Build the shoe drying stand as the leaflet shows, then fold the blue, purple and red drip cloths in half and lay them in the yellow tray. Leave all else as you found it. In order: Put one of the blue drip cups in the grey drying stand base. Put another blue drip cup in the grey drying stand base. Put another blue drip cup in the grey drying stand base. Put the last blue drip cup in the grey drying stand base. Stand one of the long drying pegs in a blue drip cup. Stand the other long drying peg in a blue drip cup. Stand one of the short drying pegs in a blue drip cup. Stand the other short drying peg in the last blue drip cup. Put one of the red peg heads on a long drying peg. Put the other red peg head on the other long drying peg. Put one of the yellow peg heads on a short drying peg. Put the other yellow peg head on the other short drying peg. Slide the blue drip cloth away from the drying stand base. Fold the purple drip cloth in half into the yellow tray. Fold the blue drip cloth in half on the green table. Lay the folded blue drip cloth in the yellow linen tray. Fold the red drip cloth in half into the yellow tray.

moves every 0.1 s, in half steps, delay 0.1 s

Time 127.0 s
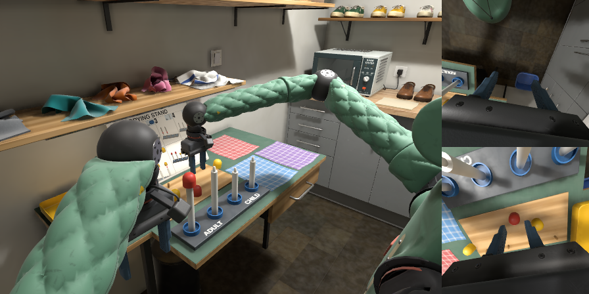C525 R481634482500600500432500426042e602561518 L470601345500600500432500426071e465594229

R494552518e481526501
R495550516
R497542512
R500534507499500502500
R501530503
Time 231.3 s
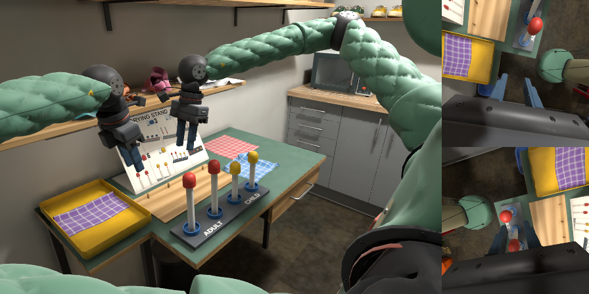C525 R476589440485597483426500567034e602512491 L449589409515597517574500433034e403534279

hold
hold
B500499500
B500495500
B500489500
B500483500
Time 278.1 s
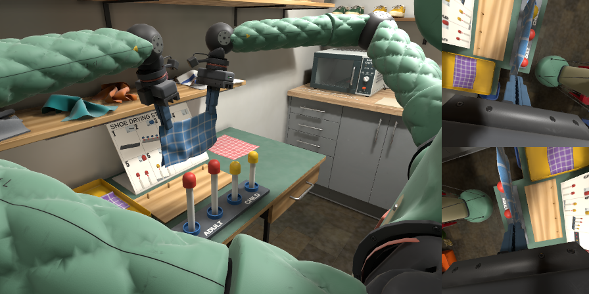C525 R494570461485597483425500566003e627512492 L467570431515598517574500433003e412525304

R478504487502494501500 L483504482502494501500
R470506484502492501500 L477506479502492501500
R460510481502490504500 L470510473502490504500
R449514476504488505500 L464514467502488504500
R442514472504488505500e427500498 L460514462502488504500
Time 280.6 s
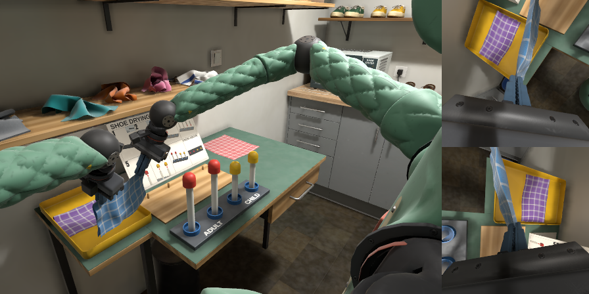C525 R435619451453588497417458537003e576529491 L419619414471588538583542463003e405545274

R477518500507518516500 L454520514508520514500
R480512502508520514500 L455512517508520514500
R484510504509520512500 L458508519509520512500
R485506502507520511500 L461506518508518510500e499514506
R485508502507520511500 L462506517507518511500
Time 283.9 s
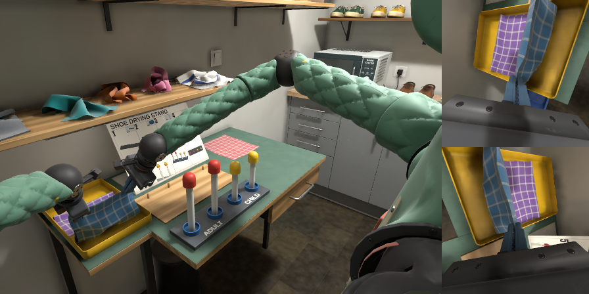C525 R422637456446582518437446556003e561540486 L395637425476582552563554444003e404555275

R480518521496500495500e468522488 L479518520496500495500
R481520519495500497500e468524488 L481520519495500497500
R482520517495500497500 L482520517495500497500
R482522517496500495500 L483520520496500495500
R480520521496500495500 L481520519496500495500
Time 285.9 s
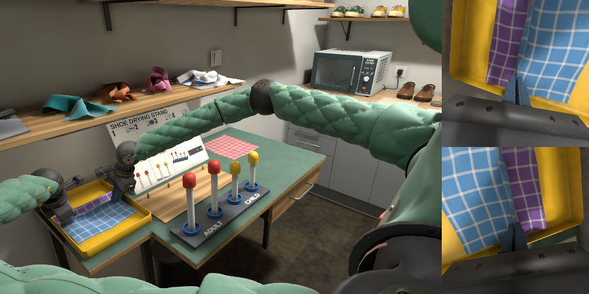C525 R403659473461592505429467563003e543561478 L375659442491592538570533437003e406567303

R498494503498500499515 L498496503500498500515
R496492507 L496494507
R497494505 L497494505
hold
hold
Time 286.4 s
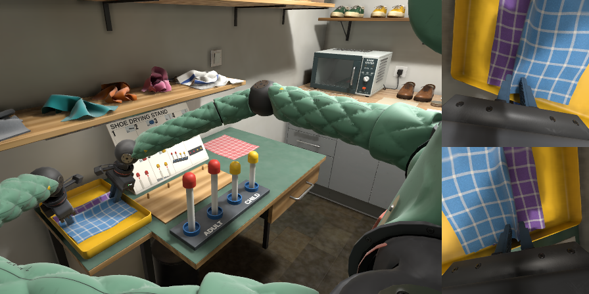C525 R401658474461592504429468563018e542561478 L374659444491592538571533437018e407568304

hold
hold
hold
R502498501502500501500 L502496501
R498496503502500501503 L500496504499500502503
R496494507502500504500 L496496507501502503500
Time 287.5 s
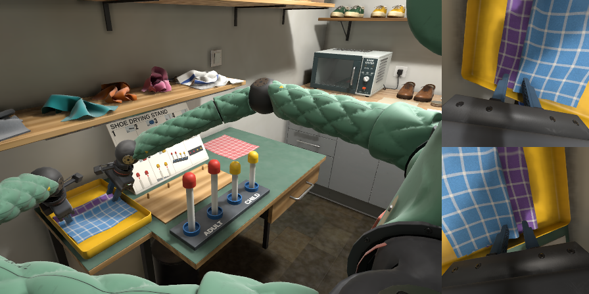C525 R399656476455589510432458560029e542559478 L372656445485589544568542440029e406566303

R527470479511500513500 L527470479512500514500
R541480466506500506500 L539480465
R547484461503500502500 L549484462
R549484457 L551486458500500500500
R553488455e514494508 L553488455
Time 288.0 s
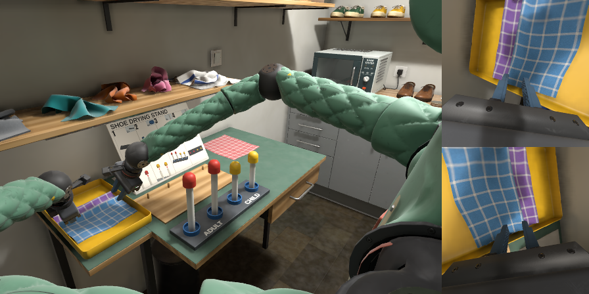C525 R408650468447583517436448557029e549549482 L381650437477584550564551443029e404561292

R552484456e515488507 L552484456
R550476460 L551476458
R546472462 L545470464500500500500e499490474
R540458468500500500500 L540458468502500501500e500482477
R537450469 L536450471
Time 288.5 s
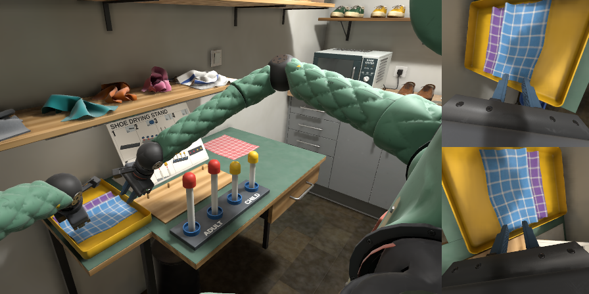C525 R421645457447583517436448557029e557543485 L394644426477583551564552444029e404558279

R534446471502500501500 L534446471
R533448473502498501500 L535448472499500502500
R526452483498490499500e515476502 L539452477498492499500
R522456495495482497500e515476502 L544456482498482496500
R520458505496478495500 L546458486496478495500
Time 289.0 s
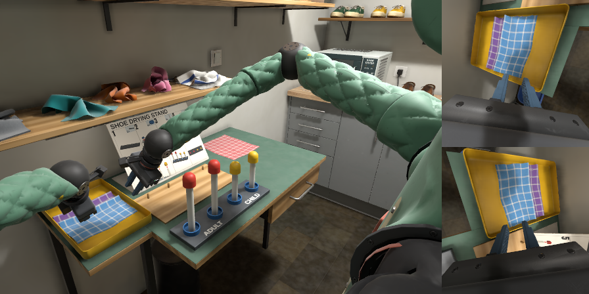C525 R429631450446583515434448553029e564534487 L403631419475583550566552446029e404552270

R517460506496476495500 L547460488496476495500
R516466505496480495500 L539466489496478495500
R512472503498482496500 L534472490498482496500
R509480501498486496500 L523478493499488497500e500492519
R506488501 L516486496498494499500e500492519
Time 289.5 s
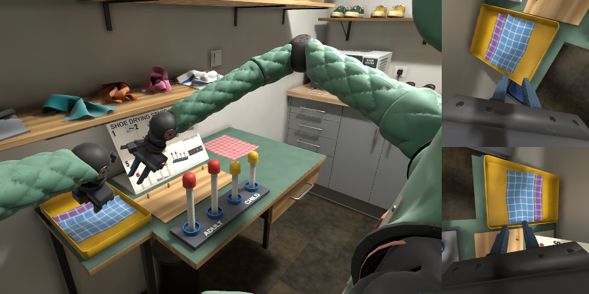C525 R432623452448586502422452541029e572528489 L413623416469585542578548459029e405547272

R506492501500498500500
hold
hold
R503498499
R504496500500500500503 L504496500500498500503
R509490501499496497500 L513490498499496497500
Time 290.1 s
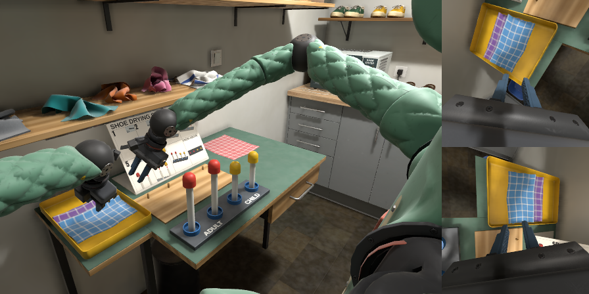C525 R433622452449586501421453540029e573528489 L414622415469586541579547460029e405545273

R516482500497492493509e498500499 L525482497497494493509
R527470502494488487500e506498501 L544468494494488487500
R536458503494484483506 L559456491492484481506
R541452501493480480500 L565452492492480481500
R543450498492482479500 L566450491492482479500
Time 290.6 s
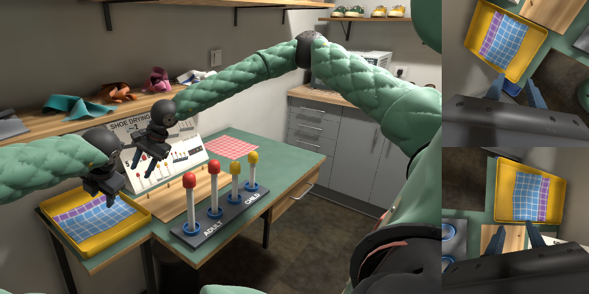C525 R438616452457590494414461534044e577525490 L423616414474590535586538466044e405542275

R543446486491494480500 L554448484491494480500e503480511
R545444471491506483500 L536442475493506484500e503480490
R547438461493514484500 L529440468493514484500e502486480
R549438457494518482500 L525438466494518482500e502494478
R547440456494520483500 L522440467494520483500e502496478
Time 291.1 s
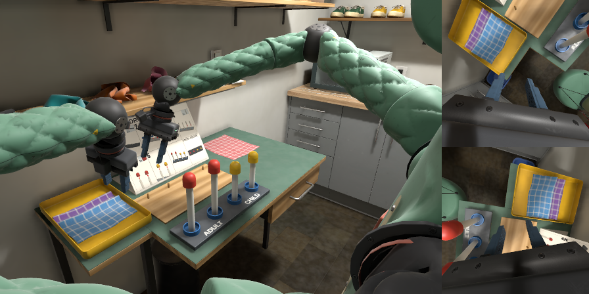C525 R450602447473595485408479534044e583519490 L435602409488595528592521466044e406536273

R546448458493520484500 L519448469493520484500
R541466455494522487500 L512466472493524489500
R538480453495526490500e494474487 L505480473493528489500
R534490451495528490500 L502488473495528490500
R531488453493526491500 L501488475493524491500
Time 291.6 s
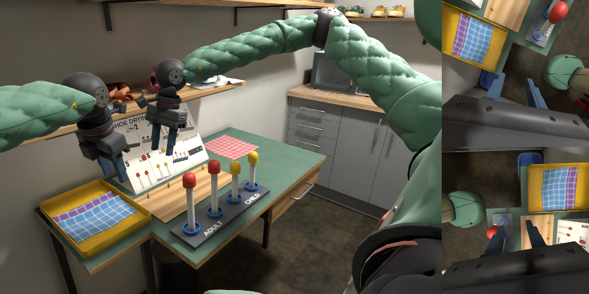C525 R461591435482597484416493554044e587508486 L439591400507597522584506446044e407535265

R525490466494520494500 L501490482494518494500
R520492479496512495500 L504494489498512496500
R511496490 L505498496498506499500
L503498499
R503498499500500500500
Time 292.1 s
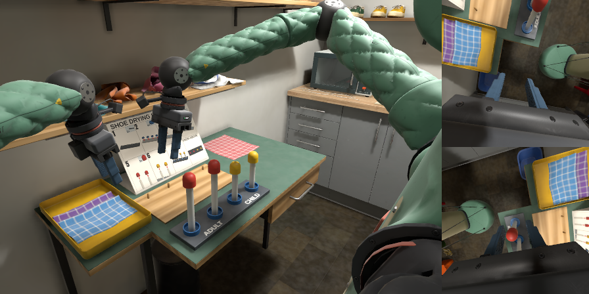C525 R466589427485597483425500566044e587504485 L439589396515597517575501434044e407537263

hold
hold
B500498500
B500494500
B500489500
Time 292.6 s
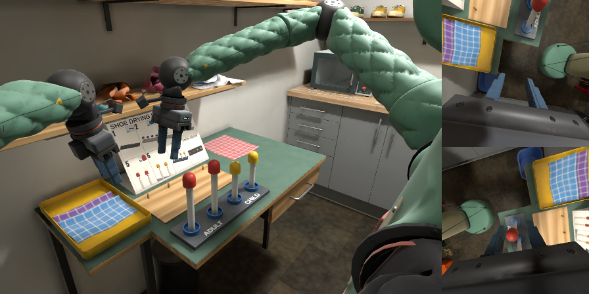C525 R466589427485597483425500566044e587504485 L439589396515597517575500434044e407537263

B500484500
B501479500
B501474500
B500469500
B500466500
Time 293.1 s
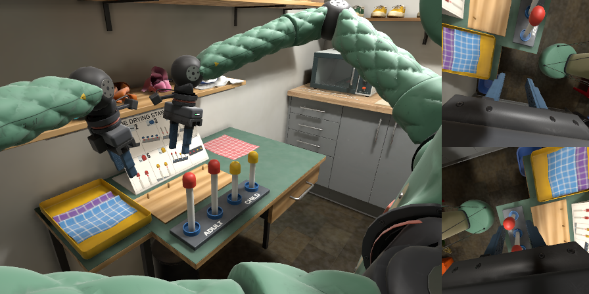C525 R474589436485597483425500566044e594504493 L446589405515597517575500434044e413537271

L504496498 B501461500
B501456499
B501454499
R503498502 B501449500
B501446500
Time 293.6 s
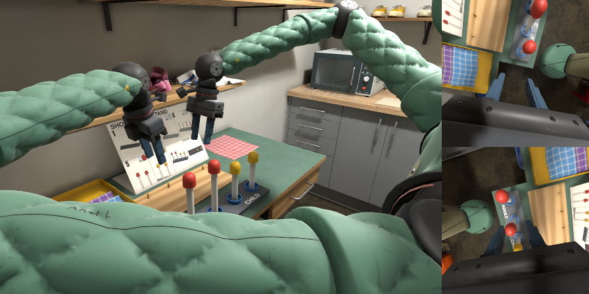C525 R489589453485597483425500566044e609504509 L462589423515597517575500433044e428537288

B501445499
B501441499
B501439500
B501436499
B501435499
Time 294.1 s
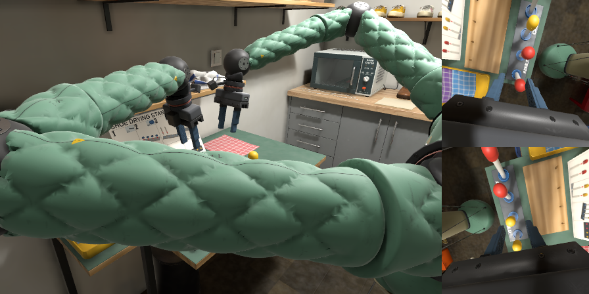C525 R508589475485597483425500566044e629504533 L480589444515597517575500433044e448537311

B501432500
B501433499
B501431499
B501432500
B501430500
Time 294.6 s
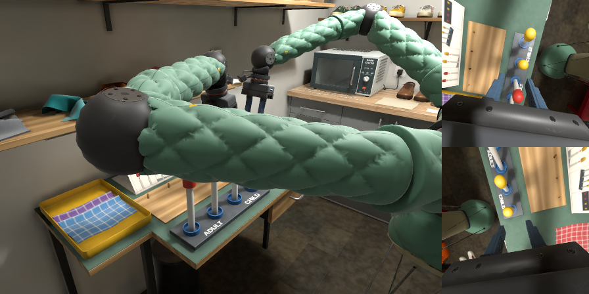C525 R535589506485597483425500567044e654504561 L508589476515597517574500433044e472537340

B501432499
B501430499
B501433499
B501435500
B501434500
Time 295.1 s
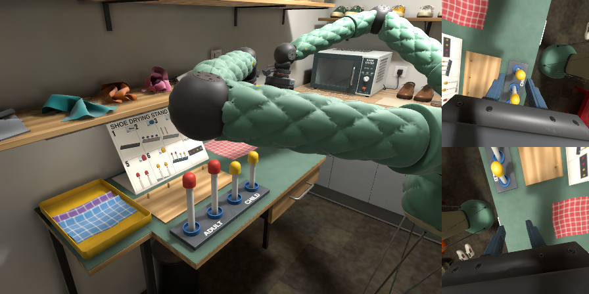C525 R560589535485597483426500567044e679504589 L533589504515598517574500433044e497537368

B501437499
B501439499
B501441500
B501444500
B501448499
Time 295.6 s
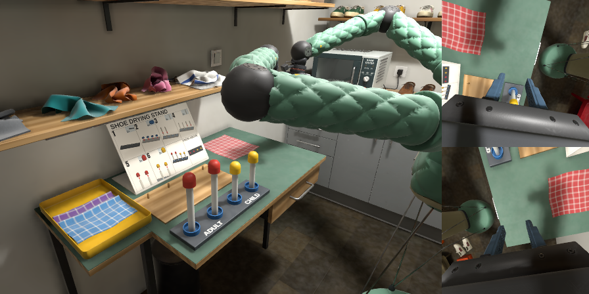C525 R582589560485597483426500567044e702504615 L555589530515597517574500433044e520537394

B501452499
B500454500
B500459500
B501463500
B501467500
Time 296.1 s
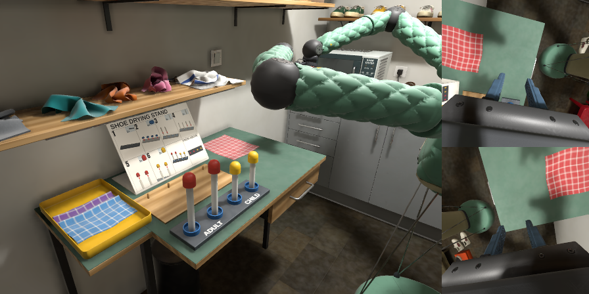C525 R599589579485597483426500567044e719504634 L572589549515598517574500433044e537537414

B500472500
B500476500
B501480500
B500486500
B500490500
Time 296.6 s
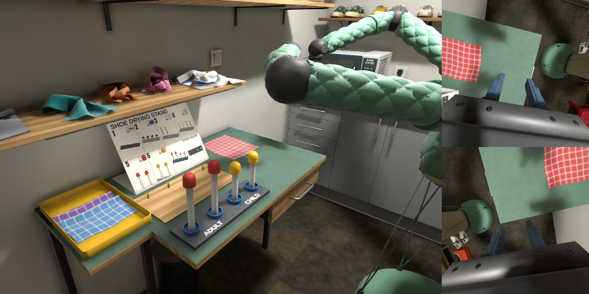C525 R608589590485597483426500567044e729504646 L581589559515598517574500433044e547537425

hold
hold
hold
hold
hold
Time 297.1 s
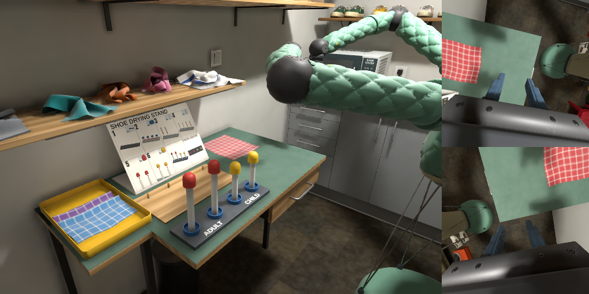C525 R609589591485597483426500567044e731504648 L581589560515597517574500433044e548537427

hold
hold
R503502499 L503502499
R503516499e487528502 L503516499e498524511
R503532499e489546503 L503532499e498540511
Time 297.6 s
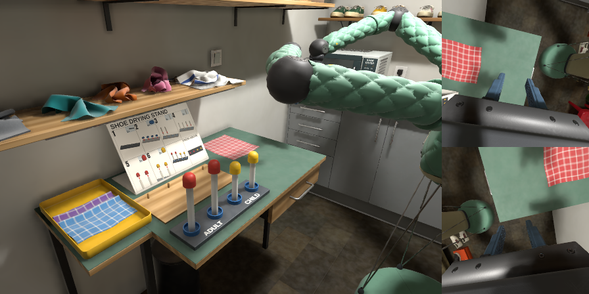C525 R609590591485597483426500567044e731504648 L582590560515597517574500433044e548537427

R503544499e489556503 L503544499e497550512
R502548501e487556502 L502546501e497550512
R503546502e489554503 L503544502e497550512
R504538500e489552503 L504538500e498548511
R505536499e489550503 L505536499e498546511
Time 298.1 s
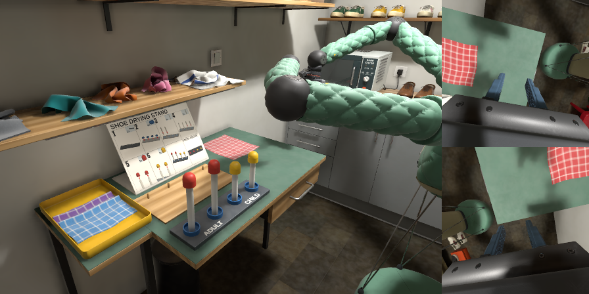C525 R609602591485597483426500567044e730515648 L581602560515597517574500433044e548548427

R503532499e490546501 L503530499e498542511
R503522499e491542499 L503522499e500536512
hold
hold
hold
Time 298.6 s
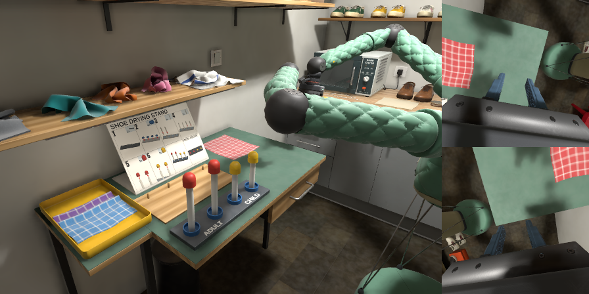C525 R609610591485597483426500567044e731524648 L581609560515597517574500433044e548557427

hold
hold
R498504499 L500502500
R495508497 L497506498
R491516495 L490516494
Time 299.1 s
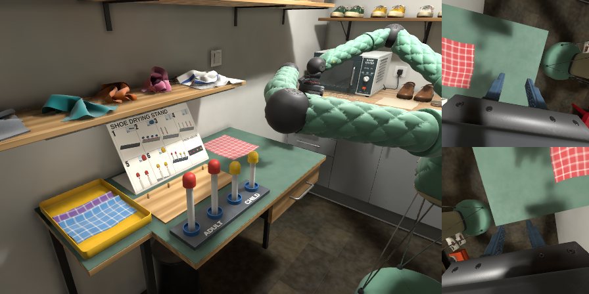C525 R609610591485597483426500567044e730524648 L581610560515597517574500433044e548557427

R486524492 L484524491
R478536487 L479534488
R472544484 L472542484
R468550483 L469550482
R466552482e441530491 L468552483500498500500
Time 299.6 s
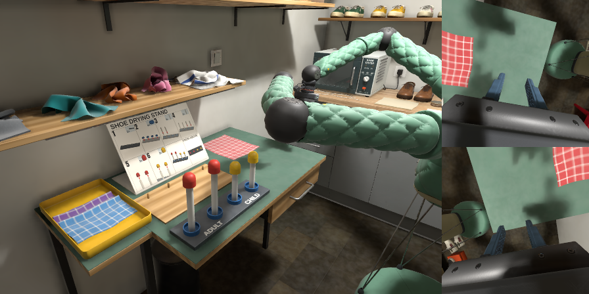C525 R602620587485597483426500567044e722528647 L575620557515597517574500433044e548562423

R467554481e438530487 L466554482
R466552482e439536490 L466554480e502526489
R466552482500498500500e441540491 L467552481
R466552482 L468550483
R463548488 L465548489
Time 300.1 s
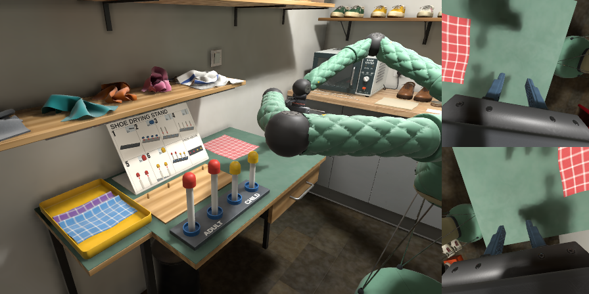C525 R592635583486598483425501566044e707534644 L565635552515597517575500433044e548569417

R459546495 L458546496
R452536507501500503500 L451536508
R446528517 L448528518
R445526523e449546484 L445526523
R445526523e450546482 L445524523
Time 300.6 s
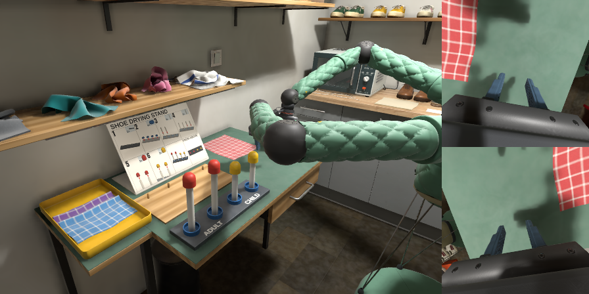C525 R578647584486598483425500566044e695544641 L551647553515597517575500433044e547574418

R443526522e448550481 L444526520e497514540
R443524522e449552480 L443524522e495514544
R447520527e454550480 L444518528e492516549
R448516532e456550481 L446514533e498518555
R449508540e458548480 L449508540e496516562
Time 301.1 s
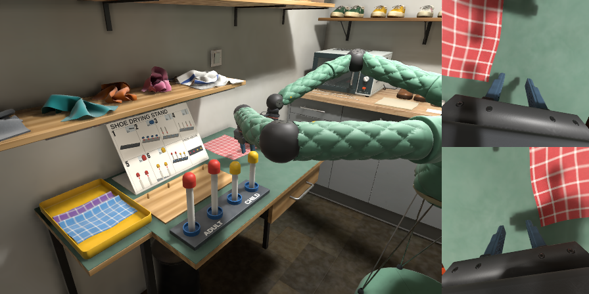C525 R562654591486597483425500566044e684553636 L535654560515597517575500433044e546577426

R449504544e459548478 L451506543e495516567
R450504545e459552478 L451502543e500516572
R451502543e457550475 L450500545e500516572
R450502545e451550469 L450502545e503518578
R450504545e453550465 L451502543
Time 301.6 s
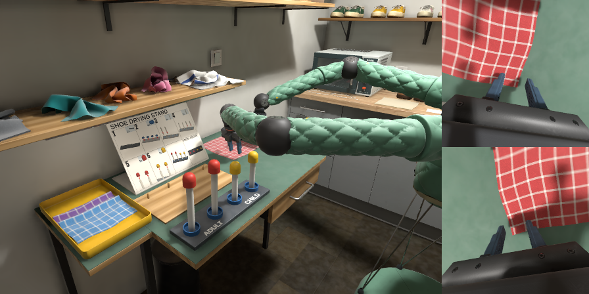C525 R547656603486597483425500566044e676562632 L520656572516597517575499433044e545579441

R450502545 L449502547
R450502545 L450502545
R453502540 L455502541
R458502536 L457500537
R467500532 L466500531
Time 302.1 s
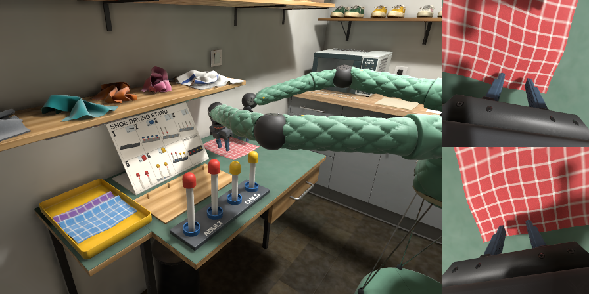C525 R533658615486597483425501566044e666571624 L506658584516597517575499433044e547582457

R474500524 L473500526
R484498516 L484498516
R492496509 L494496510
L498496503
hold
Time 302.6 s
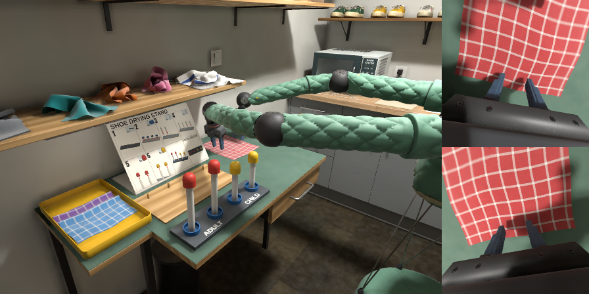C525 R527659621485597483425500566044e660576618 L500659590515597517575500433044e548584467

R503498499
hold
hold
hold
L503494502
hold
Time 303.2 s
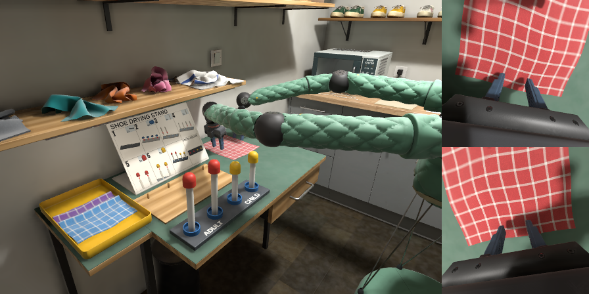C525 R527659621485597483425500566044e660577618 L500659590515597517575500434044e548584467

hold
hold
R505504499 L503506499
R505512499 L503514499
R503516499 L503516499
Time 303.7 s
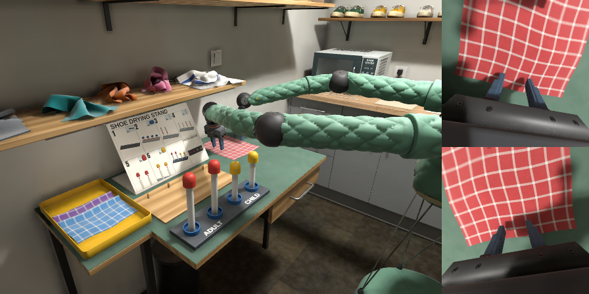C525 R527659620485597483425500566044e660577618 L500659590515597517575500434044e548584468

R503512499 L500512500
R504508500 L503510499
R504504500 L503506499
R504504500
L503500499
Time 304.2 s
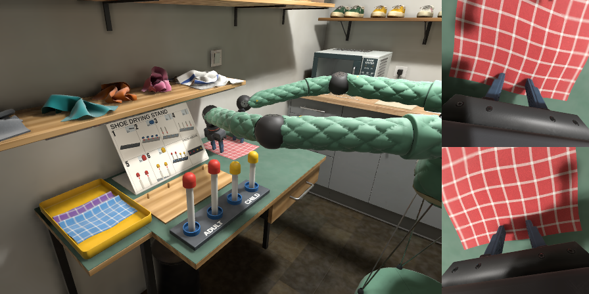C525 R527663620485597483425500566044e660579618 L499663590515597517575500434044e548586468

hold
hold
R504504500500500500494 L503500499500500500494
hold
hold
hold
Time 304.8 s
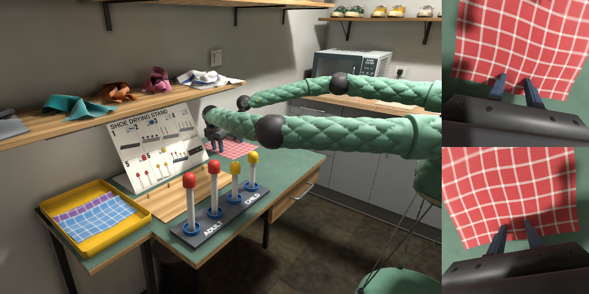C525 R527663620485597483425500566038e659580617 L499663590515597517575500434039e549587468

R504504500500500500495 L503500499500500500495
hold
hold
hold
R504504500500500500494 L503500499499500502494
hold
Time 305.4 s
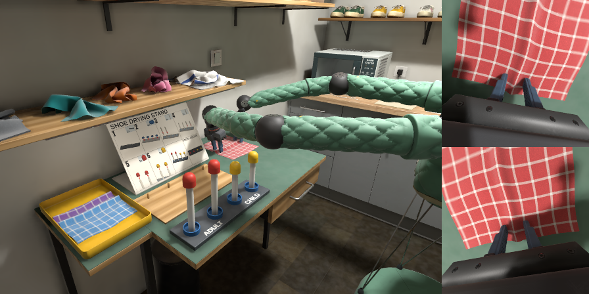C525 R527663620485597483425500566034e659580617 L499663590515597517575500434034e549587468

hold
hold
R504504498501500498494 L503500499500500500494
hold
hold
R505504499
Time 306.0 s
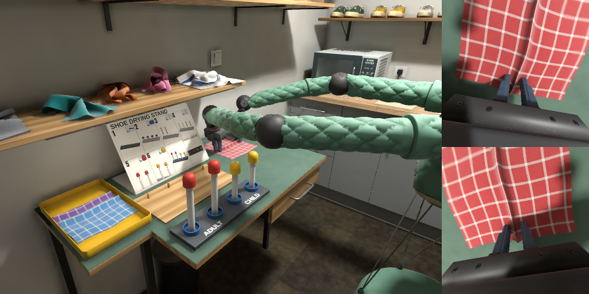C525 R527663620485597483425500566022e659580617 L499663590515597517575500434022e549587469

R505504499500500500494 L504500500500500500495
hold
L503500499
hold
R503504499500500500494 L503500499500500500494
hold
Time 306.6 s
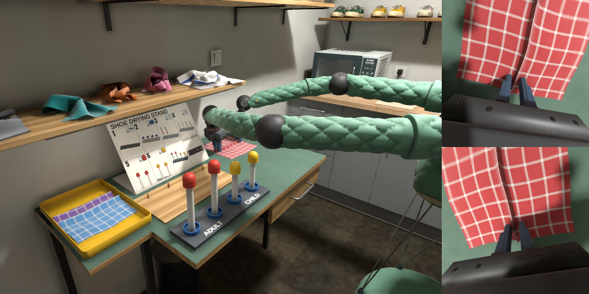C525 R527663620485597483425500566017e659580617 L499663590515597517575500434018e549587469

R505504499
hold
R505504499500500500494 L503500499500500500494
R505504499500500500494 L504500498500500500494
hold
hold
